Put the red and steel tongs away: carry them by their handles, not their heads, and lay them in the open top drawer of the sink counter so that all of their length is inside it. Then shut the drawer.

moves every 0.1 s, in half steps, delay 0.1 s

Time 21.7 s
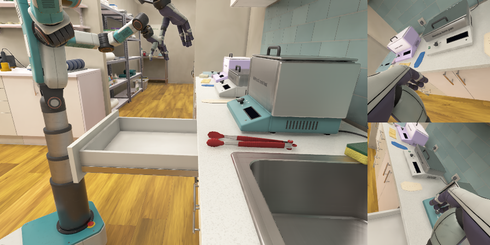C519 R492498469500600500578500563093t515490622i521603619m504605623r487605619l472601598e421448390 L464517577500600500422500437093t515510622i521397619m504395623r487394619l472398598e377496600

hold
R508506489500498497500t500504500i500497501m500496500r500496500l500498501
R522520471496494495500t500505500i500496501m500495500r500495500l500497502
R535534454493490490500i500496501m500495500r500495500
R547544440490486487500t500504500m500495500r500496500
R553548432491484486500t500504500m500495500r500496500l500497501 L498498499
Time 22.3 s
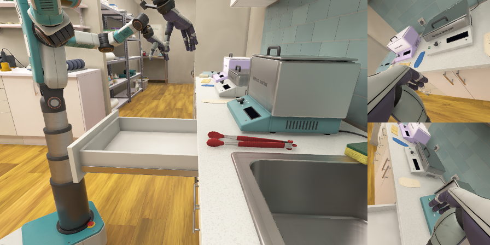C519 R499503461506600496574498568089t515495622i521599620m504600623r488600620l472599600e421451388 L464517577500600500422500437093t515510622i521397619m504395623r487394619l472398598e377496600

R554550431491484486500t500504500m500496500r500496500l500497502
R553550430489486484500i500499501r500498500l500498501
R553550430488486486500i500496501l501500500
R554548431488484486500i500496501l500499501
R554550431491484486500
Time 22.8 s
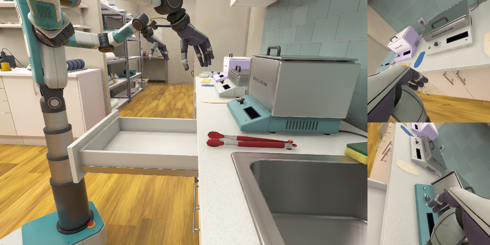C519 R514517442520597489563496578081t515499622i521596621m504595623r488596620l472596601e422460385 L464517577500600500422500437093t515510622i521397619m504395623r487394619l472398598e377496600

R553550430491486486500
R552550431490488487500
R553552432490488487500
R554554431490486487500
R553554432491486486500
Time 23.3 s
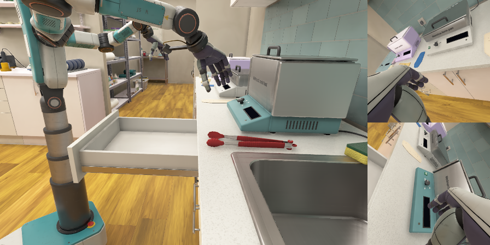C519 R530531423533593485551496586080t515500622i521595621m504595623r488596620l472595602e427471384 L464517577500600500422500437093t515510622i521397619m504395623r487394619l472398598e377496600

R553554432489484484500
R550556433488484483500
R549558434488482483500
R544554441489484484500
R536546452488486486500
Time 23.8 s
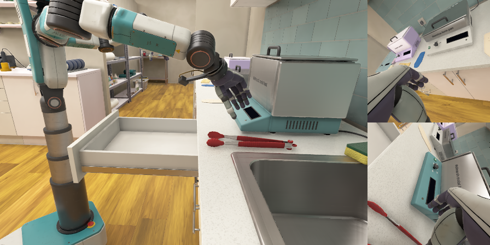C519 R545547405548586483537498593080t515500622i521595621m504595623r488596620l472595602e437484389 L464517576500600500422500437093t515510622i521397619m504395623r487394619l472398598e377496600

R521530468490490490500
R508510486
R501500496
hold
hold
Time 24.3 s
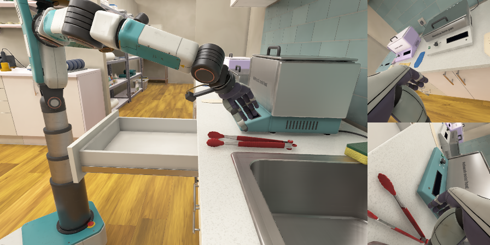C519 R549552399554582482531500595080t515500622i521595621m504595623r488596620l472595602e442489394 L464517576500600500422500437093t515510622i521397619m504395623r487394619l472398598e377496600

hold
hold
hold
R499498502
hold
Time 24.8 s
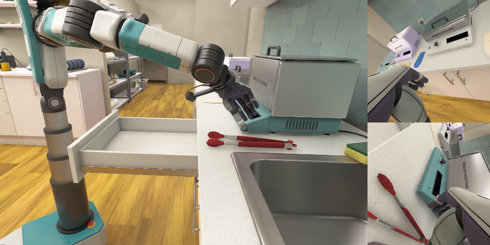C519 R550552399554582482532501595080t515500622i521595621m504595623r488596620l472595602e442489394 L465517577500600500422500437093t515510622i521397619m504395623r487394619l472398598e377496600

L496498499
hold
R501502496501500498500t500502500i500489502m500498500r500499500l501498501
R515520494t500504500i500486502m500495500r500496500l501496502
R526538492t500504500i500489501m500495500 L501500498
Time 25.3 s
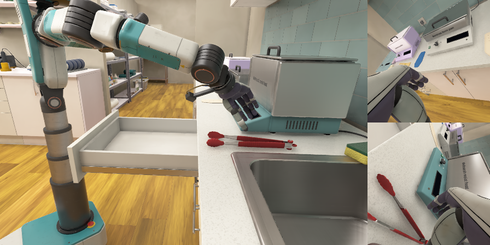C519 R550553399555582482531500595076t515501622i521589623m504594623r488595620l472593603e443489394 L464517577500600500423500437093t515510622i521397619m504395623r487394619l472398598e376496600

R526546495t500504500i500496500m500495500r500496500l500496502
R520546497t500504500i500498500m500495500r500496500l500496501
R512544504i500497500m500495500r500496500l500496501
R505538506t500504500m500495500r500496500 L499500502
R502520504t500504500m500495500r500496500l500501500 L498498499
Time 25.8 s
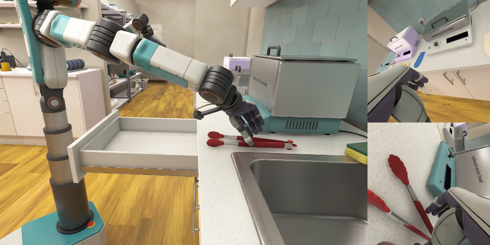C519 R555565398555582482531500595061t515507622i521580623m504586623r488588620l472587605e451499405 L464517577500600500422500437093t515510622i521397619m504395623r487394619l472398598e376496600

Rt500504500i500498500m500495500r500496500
R500498500t500504500i500496500m500495500r500496500l500501500 L499498502
Rt500504500m500495500r500496500l500497501
R497500498t500504500i500494500m500495500r500496500l500496501
Rt500504500i500493500m500495500r500495500l500496501
